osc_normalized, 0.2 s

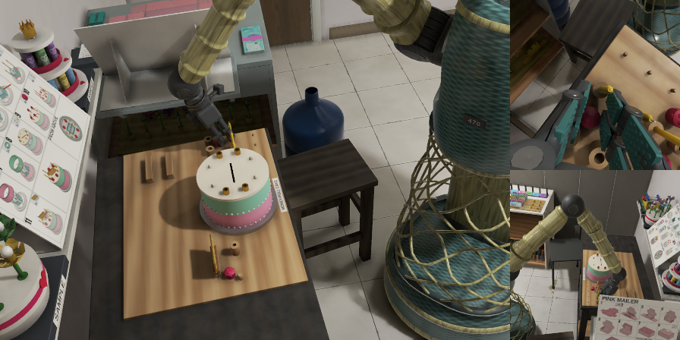R 501 -606 41, -32 12 -94, 35 94 0, 23. Camera 1337 366 1104, -50 -52 -69, -64 76 -11

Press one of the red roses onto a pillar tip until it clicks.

[-0.005, -0.002, -0.003, 0.000, 0.000, 0.000, 0.76]
